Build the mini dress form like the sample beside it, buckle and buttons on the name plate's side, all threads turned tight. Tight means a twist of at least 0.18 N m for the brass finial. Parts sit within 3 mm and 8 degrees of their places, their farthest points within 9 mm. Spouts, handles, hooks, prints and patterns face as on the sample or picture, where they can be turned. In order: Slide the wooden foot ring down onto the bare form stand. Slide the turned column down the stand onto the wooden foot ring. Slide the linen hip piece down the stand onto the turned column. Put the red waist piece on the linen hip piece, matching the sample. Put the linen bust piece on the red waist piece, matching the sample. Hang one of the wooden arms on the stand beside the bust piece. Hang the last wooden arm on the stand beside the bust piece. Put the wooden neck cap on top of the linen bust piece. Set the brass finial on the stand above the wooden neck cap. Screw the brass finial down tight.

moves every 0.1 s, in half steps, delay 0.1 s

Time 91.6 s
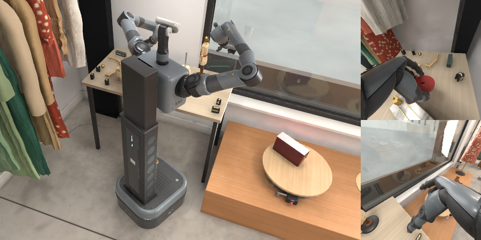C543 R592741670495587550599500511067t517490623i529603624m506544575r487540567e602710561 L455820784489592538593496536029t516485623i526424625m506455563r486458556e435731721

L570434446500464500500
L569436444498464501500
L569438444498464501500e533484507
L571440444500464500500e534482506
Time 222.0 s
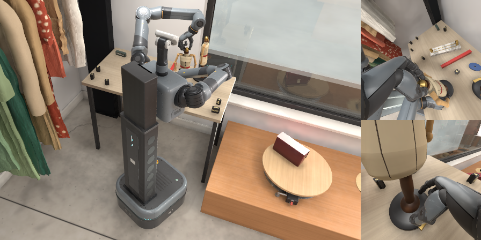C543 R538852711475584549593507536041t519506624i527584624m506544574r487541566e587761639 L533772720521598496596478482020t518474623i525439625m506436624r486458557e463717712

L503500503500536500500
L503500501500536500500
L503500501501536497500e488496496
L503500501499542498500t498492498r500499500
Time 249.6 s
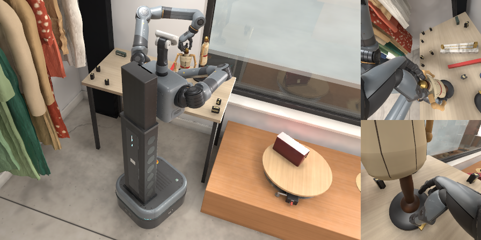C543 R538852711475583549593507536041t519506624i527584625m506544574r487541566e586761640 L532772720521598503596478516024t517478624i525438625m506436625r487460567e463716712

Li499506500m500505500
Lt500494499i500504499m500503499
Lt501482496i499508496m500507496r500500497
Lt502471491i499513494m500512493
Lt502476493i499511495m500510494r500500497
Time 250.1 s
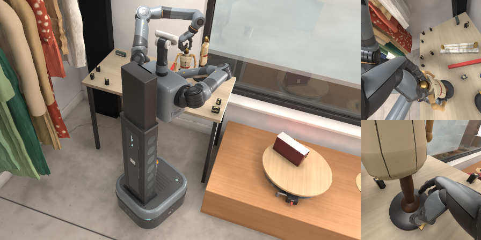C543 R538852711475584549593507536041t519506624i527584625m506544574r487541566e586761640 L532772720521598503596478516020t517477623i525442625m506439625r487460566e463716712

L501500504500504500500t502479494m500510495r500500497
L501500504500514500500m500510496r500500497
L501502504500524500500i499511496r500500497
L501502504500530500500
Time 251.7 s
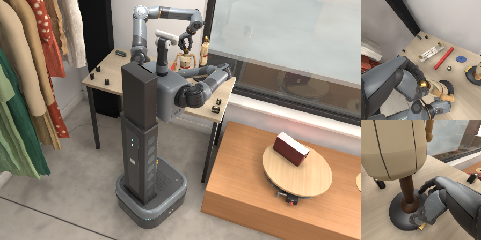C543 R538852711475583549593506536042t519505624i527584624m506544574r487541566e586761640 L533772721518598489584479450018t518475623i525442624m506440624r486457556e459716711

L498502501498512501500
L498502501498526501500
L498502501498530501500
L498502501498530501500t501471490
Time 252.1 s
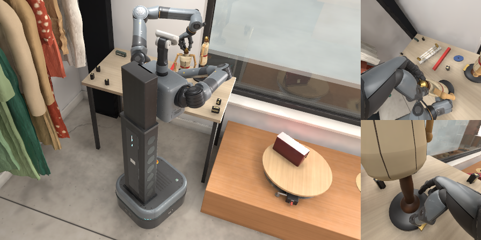C543 R538852711475583549593506536042t519505624i527584624m506544574r487541566e586761640 L533772721517598487579479442018t518475623i525442624m506440624r486457556e458717712

L501502502500532500500
L498502501500532500500
L498502501500532500500
L498502501498530501500
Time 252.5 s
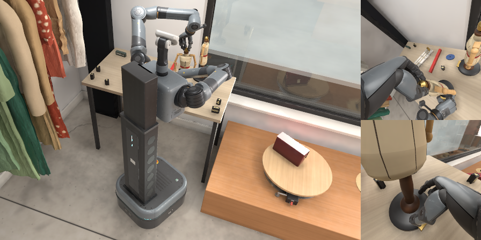C543 R538852711475583549593507536042t519505624i527583624m506544574r487541566e586761640 L533772721513598484563479425018t518475623i525442624m506440624r486457556e455717712

L498502501498530501500e484500497
L499502503500532500500
L498502501500532500500
L498502501498528501500t500471490
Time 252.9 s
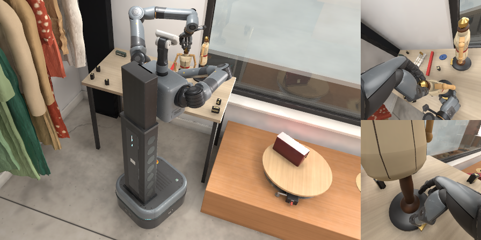C543 R538852711475583549593506536042t519505624i527583624m506544574r487541566e586761640 L533772721509598481544479413018t518475623i525442624m506440624r486457556e452718712

L498502501498518501500
hold
L496502501
hold
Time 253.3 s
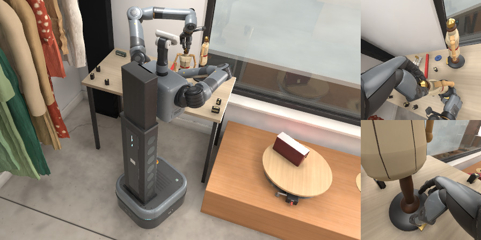C543 R538852711475583549593507536042t519505624i527583624m506544574r487541566e586761640 L534772721507598480532479408018t518475623i525441624m506440624r486457556e450719712

L496502501500502500500
L496502501500512500500
L498502501498524501500
L498502501498530501500
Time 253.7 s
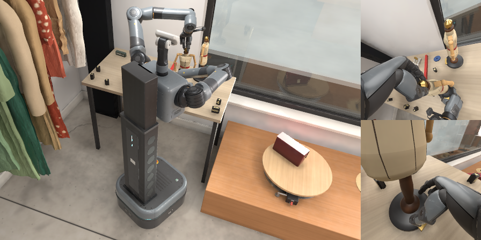C543 R538852711475583549593507536042t519505624i527583624m506544574r487541566e586761640 L534772721505598480526479406018t518475623i525441624m506440624r486457556e450719712

L499502503498532501500
L499502503498532501500
L498502501500530500500
L498502501500530500500
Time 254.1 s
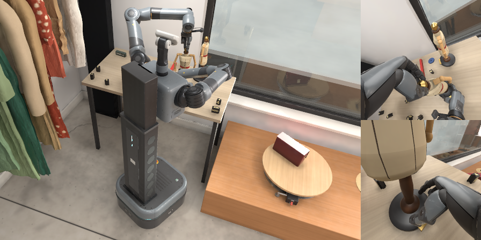C543 R538852711475583549593507536042t519505624i527583624m506544574r487541566e586761640 L534772721500598479503479402018t518475623i525441624m506440624r486457556e447721713

L499502503498532501500e482506496
L499502503498532501500t499471490
L499502503498530501500
L499502503498530501500
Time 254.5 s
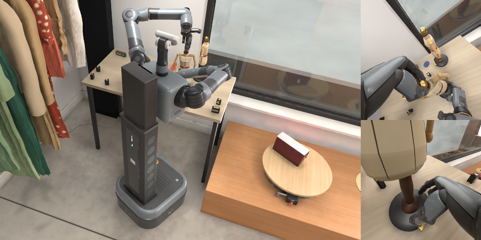C543 R538852711475583549593506536042t519505624i527583624m506544574r487541566e586761640 L534772720495598480481479404018t517475623i525441624m506440624r486457556e443722712

L497502503499530498500
L497502503499520498500
hold
hold
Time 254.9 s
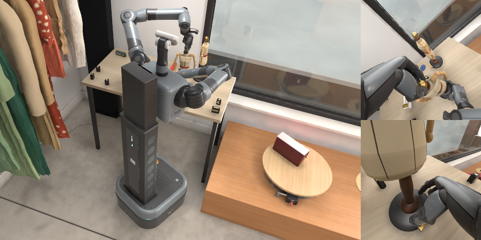C543 R538852711475583549593506536042t519505624i527583624m506544574r487541566e586761640 L534772720492598481465480409018t517475623i525441624m506439624r486457556e441724712

L500502504500500500500
hold
hold
hold
L501502504
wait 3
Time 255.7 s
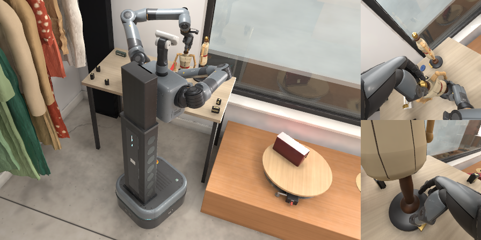C543 R538852711475583549593506536042t519505624i527583624m506544574r487541566e586761640 L534772720492598482465480409018t517475623i525442624m506439624r486457556e441724713

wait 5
Lt500483496i499508498m500508497
L498502505498500501500t500498500i500501500m500501500
L495502504t500501500i500499500m500499500
L497502503498500501500t500501500i500499500m500499500
Lt499501499i500499499m500498499
Lt499502499i500498499m500498499
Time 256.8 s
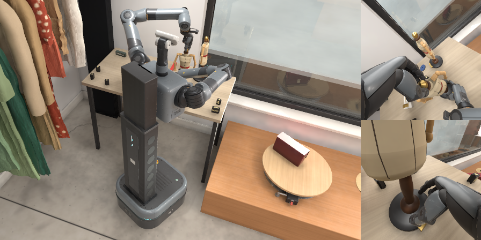C543 R538852711475583549593506536042t519505624i527583624m506544574r487541566e586761640 L534772720492598481465479409023t518477624i525439625m506438625r486457556e441724712

Lt499506500i501489500m500490500r500501503
Lt500508500i502484499m500488500r500502506
Lt500504501i501488500r500503507
Lt500499500i500496500m500496500r500501506
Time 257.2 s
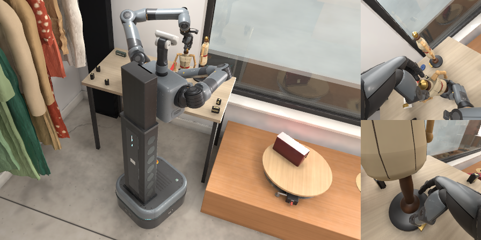C543 R538852711475583549593506536042t519505624i527583624m506544574r487541566e586761640 L534772720492598481465479409041t517484623i526426624m506427624r487459561e440725712

Lr500500504
L501500504t500498500
Lr500500502
Lr500500501
hold
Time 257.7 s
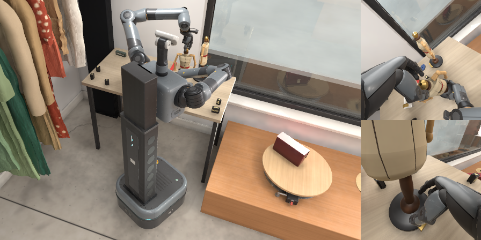C543 R538852711475583549593506536042t519505624i527583624m506544574r487541566e586761640 L534772721492598481465479409040t517482624i526425625m506425624r487460567e440725712

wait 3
L500502500500496500500
L497502499499490498500t500494500i500503500m500502500r500500499
L498502501499490498500t500498500i500502500r500500501
L499502503500488500500t500496500i500502500m500502500r500501500
L499502503501468502500t501489498i500506499m500506499r500500498
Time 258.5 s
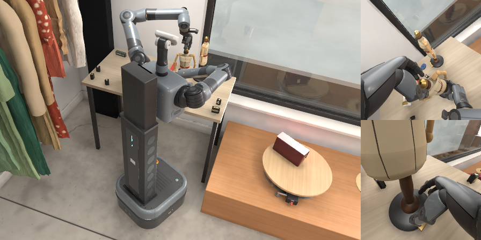C543 R538852711475583549593506536042t519505624i527583624m506544574r487541566e586761640 L533772720494598480470479407035t517478624i526427625m506426624r487460566e440725712

L500502504500444500500t500499500i500501500m500501500r500499500
L500502504500422500500t500503500r500500501
L500502504500406500500t500506501r500500501e552472496
L499502503501398502500t500503500
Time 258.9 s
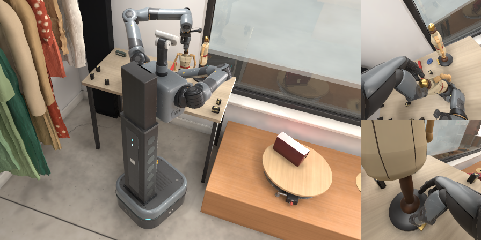C543 R537852711475583549593506536042t519505624i527583624m506544574r487541566e586761640 L533772720502598479507479402031t517476623i526429624m506429624r487460566e445722713

L499500503501398502500t500501500
L497502503500398500500e548486497
L496504501500398500500
L498502501500398500500
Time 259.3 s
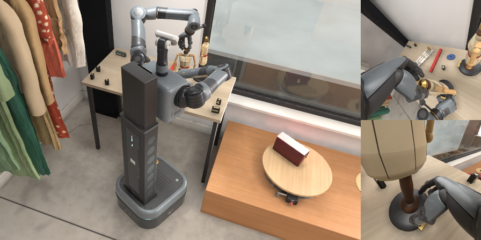C543 R538852711475583549593506536042t519505624i527583624m506544574r487541566e586761640 L532772720516598486573479435034t517479623i526428624m506428624r487460567e456717712

L500502500498400501500
L500502500500414500500e517498500
L500502500500436500500
L501500502500464500500
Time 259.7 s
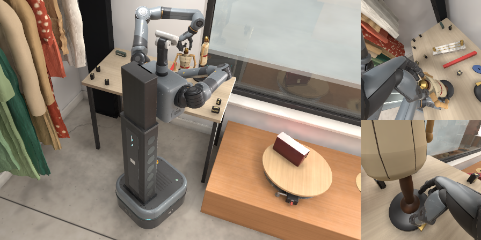C543 R538852711475583549593506536042t519505624i527583624m506544574r487541566e586761640 L532772720522598500598478500034t517479623i526428624m506428624r487460567e462717712

L501502504
hold
hold
Lt500497500i500502500m500502500
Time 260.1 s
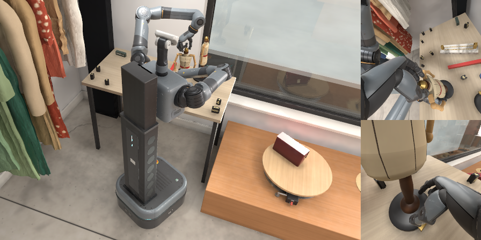C543 R538852711475583549593506536042t519505624i527583624m506544574r487541566e586761640 L532772720521598503596478515034t517479623i526428624m506428624r487460567e463717712

L501504502498500501500t500495500i500504500m500504500
Li500504500m500504500
Lt500501500i500504500m500504500
Li500504500m500504500
Li500504500m500504500
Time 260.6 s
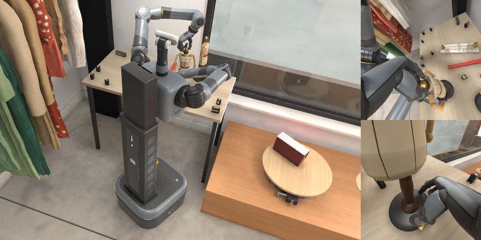C543 R538852711475583549593506536042t519505624i527583624m506544574r487541566e586761640 L532772720521598503596479516028t517477624i525433624m506433624r487460567e463717712

Li500504500m500504500
Li500504500m500504500
Li500505500m500504500
Li500505500m500505500
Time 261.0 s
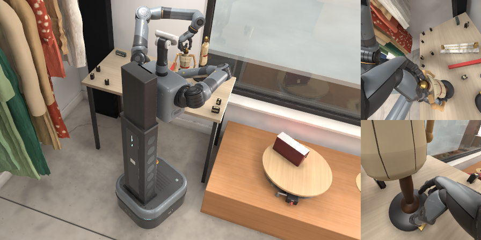C543 R538852711475583549593506536042t519505624i527583624m506544574r487541566e586761640 L532772720521598503596479516024t517478624i525438625m506438624r487460567e463717712

Li500505500m500499500
Lt500493499i500502499m500502499
Lt501490498i500503498m500504498r500500499
L503500503t500497500i500501500m500502500
Lt500502500i500499500m500500501r500500501
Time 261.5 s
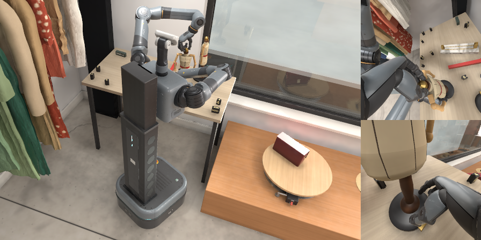C543 R538852711475583549593506536042t519505624i527583624m506544574r487541566e586761640 L532772720521598503596479516021t517477623i525441624m506439625r487460566e463717712

Lt500503500i500499500m500499500r500500501
Lt500504500i500498500m500498500
Lt500504500i500497500m500497500
Lt500506500i501493500m500493500
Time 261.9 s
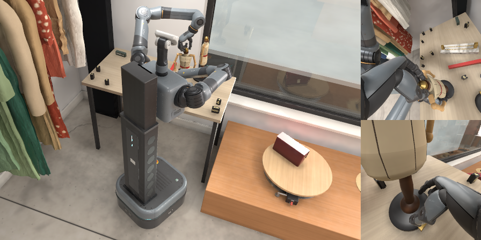C543 R538852711475583549593506536042t519505624i527583624m506544574r487541566e586761640 L532772720521598503596479516026t517481624i525439625m506437625r487460567e463717712

Lt500506500i501487500m500488500
Lt500503500m500490499
Lt500499500
Lt500496500
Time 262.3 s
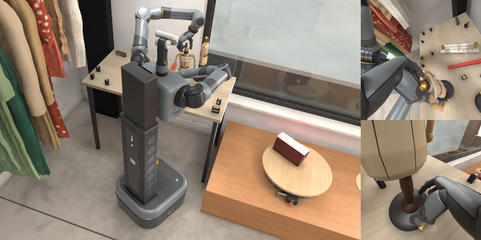C543 R538852711475583549593506536042t519505624i527583624m506544574r487541566e586761640 L532772720521598503596479516044t517486624i526426625m506426625r487460567e463717712

Lt500496500
hold
hold
L501500504
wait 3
L503500501
hold
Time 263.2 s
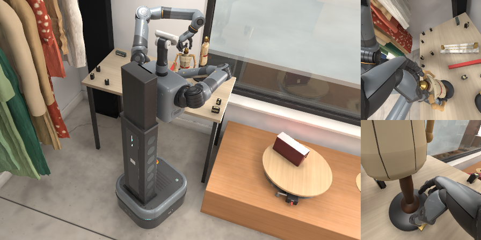C543 R538852711475583549593506536042t519505624i527583624m506544574r487541566e586761640 L532772720521598503596479516040t517482624i526425625m506425624r487460567e463717712

hold
L501502504
hold
Lt500497500i500503500m500502500
L501504504i500502500m500501500
L502506506t501491499i500505499m500504499r500500498
Lt500499500i500501500m500500501r500500499
Lt500495499i500504500m500503500r500500499
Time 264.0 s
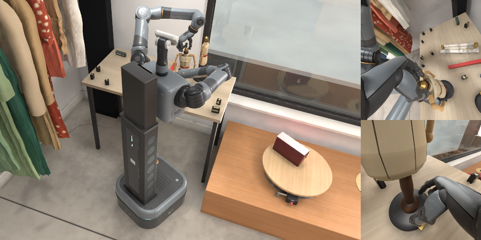C543 R538852711475583549593506536042t519505624i527583624m506544574r487541566e586761640 L532772720521598503596479516034t517478623i526428625m506426624r487460566e463717712

Lt500502500i500499500m500501500r500500501
Lm500501500
hold
hold
hold
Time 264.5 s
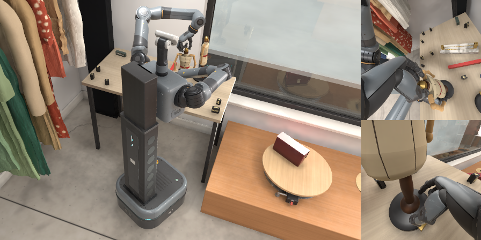C543 R538852711475583549593506536042t519505624i527583624m506544574r487541566e586761640 L532772720521598503596479516034t517478623i526428624m506428625r487460566e463718713

L503500501501500502500t500496500i500504500m500505500
hold
Lt500496500i500504500m500505500
Lt500502500i500504500m500505500
Li500504500m500505500
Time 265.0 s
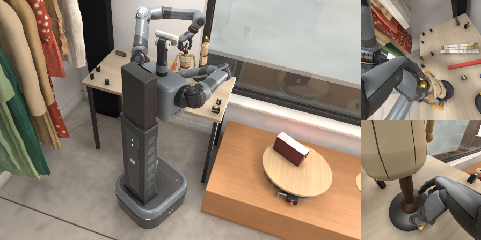C543 R538852711475583549593506536042t519505624i527583624m506544574r487541566e586761640 L532772720520598503597479515027t517476623i525432624m506433625r487460566e463717712

Li500504500m500505500
Li500504500m500505500
Li500504500m500501500
Li500504500
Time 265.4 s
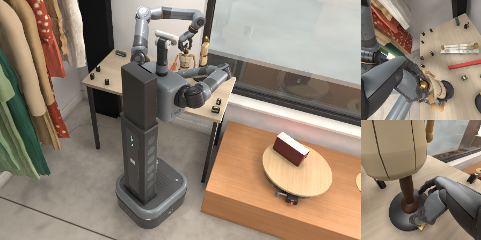C543 R538852711475583549593506536042t519505624i527583624m506544574r487541566e586761640 L532772720520598503597479515024t517478623i525437624m506438625r487460566e463717712

Li500504500m500499499
Li500505500
Lt500493499i500502499m500504499
Lt500488498i500504498m500506498r500500499
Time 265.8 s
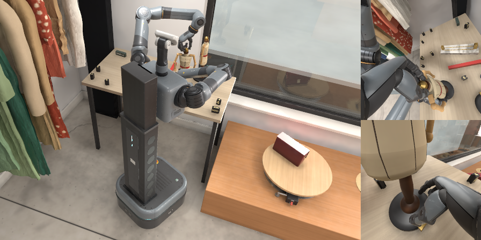C543 R537852711475583549593506536042t519505624i527583624m506544574r487541566e586761640 L532772720520598503597479516023t517479623i525441625m506437624r487460566e463717712

Lt500493499i500499499m500501499
Lt500501500i501490500m500492500r500501500
Lt500505500i501485500m500487500r500500501
L501500502t500506500m500488500
Lm500494500
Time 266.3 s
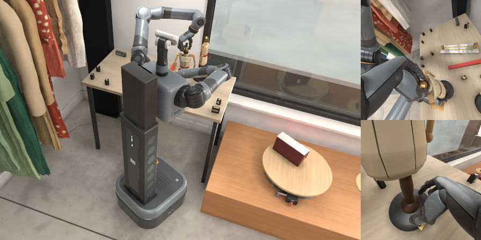C543 R538852711475583549593506536042t519505624i527583624m506544574r487541566e586761640 L532772720520598503597479515030t517478623i525432624m506431624r487460566e463717712

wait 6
L501500504
hold
hold
hold
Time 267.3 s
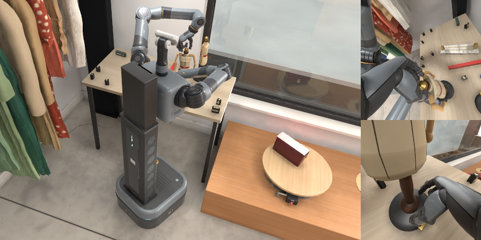C543 R538852711475583549593506536042t519505624i527583624m506544574r487541566e586761640 L532772720520598503597479515040t517482623i526426624m506425624r487460567e463717712

L503504501t500499500
L503506501499500498500t500493500i500502500m500503500r500500499
Lt500498500i500501500m500502500r500500499
L501502504t500496500i500502500m500502500
Lt501489498i500506499m500505499r500500498
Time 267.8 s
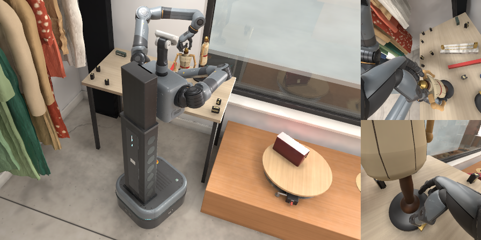C543 R538852711475583549593506536042t519505624i527583624m506544574r487541566e586761640 L532772720521598503596478516035t517478623i526427624m506427624r487460566e463717712

Lt500499500i500499500m500501500r500500501
Lt500503501i500499501
Li500498501
hold
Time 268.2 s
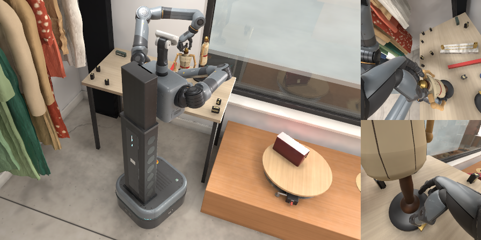C543 R538852711475583549593506536042t519505624i527583624m506544574r487541566e586761640 L532772720521598503596479516033t517478624i526427625m506429624r487460567e463717712

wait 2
L501502504t500493500i499505500m500504501
hold
Lt500493500i499506500m500505500
Lt500499500i499506500m500506500
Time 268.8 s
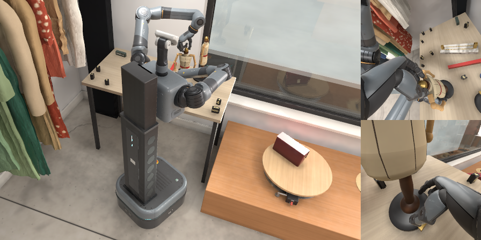C543 R538852711475583549593506536042t519505624i527583624m506544574r487541566e586761640 L532772720521598503596478516028t517476624i525431625m506431625r487460567e463717712

Lt500500499i499506500m500506500
Li499506500m500506500
Li499506499m500501499
Li499506499
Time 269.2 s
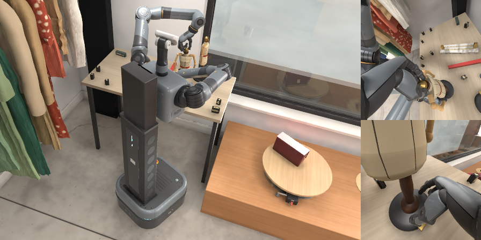C543 R538852711475583549593506536042t519505624i527583624m506544574r487541566e586761640 L532772720521598503596478516022t517477624i525439625m506437625r487460567e463717713

Lt501492499i500503499m500504499
Lt502481496i499507498m500510497r500500497
Lt502475493i499510496m500512495
Li499511496r500500497
L501502504500504500500t502476493i499512496m500512495r500500497
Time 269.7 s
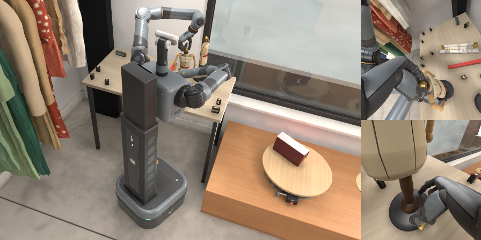C543 R538852711475583549593506536042t519505624i527583624m506544574r487541566e586761640 L532772720521598503596479516019t517475624i525441625m506439625r487460565e463718713

L501502504500514500500i499511496r500500497
L501502504500524500500r500500497
L501502504500530500500t502475492i499512496m500513495r500500497
L501502504500532500500t502471490i499513495m500513494
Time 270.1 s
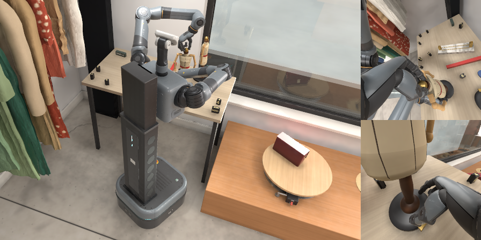C543 R538852711475583549593506536042t519505624i527583624m506544574r487541566e586761640 L532772720521598501597479506018t517475624i525442625m506439625r487460561e463718713

L501502504500530500500t501469489i499515494m500514493r500499498
L501502504500530500500t500468488i499516493m500515493r500499498
L501502504500532500500e493494494
L501502504500532500500r500499499
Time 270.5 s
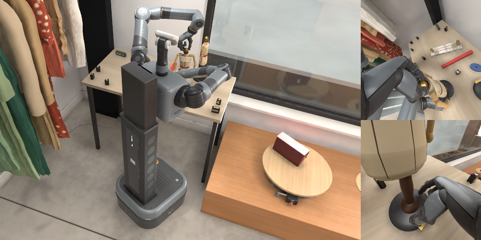C543 R538852711475583549593506536042t519505624i527583624m506544574r487541566e586761640 L532772720521598496596479484017t519475624i525442625m506440625r487459558e462718713

L501502504500530500500
L501502504500530500500
L501502502500532500500
L501502502500530500500
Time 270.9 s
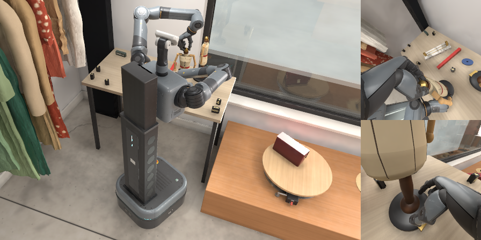C543 R538852711475583549593506536042t519505624i527583624m506544574r487541566e586761640 L532772720520598492590479462017t519475624i525442625m506440625r487458557e460717712

L499502503500518500500
hold
Lt499468488i499515494r500499499
hold
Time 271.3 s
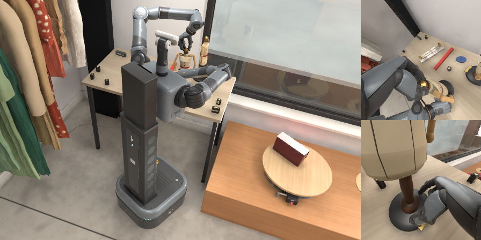C543 R538852711475583549593506536042t519505624i527583624m506544574r487541566e586761640 L532772721518598489584479450017t519475624i525442625m506440625r486458557e459717712

L499502503500504500500
L501502502500514500500
L501502502498524501500
L501502502498530501500
L501502502500532500500t498468488
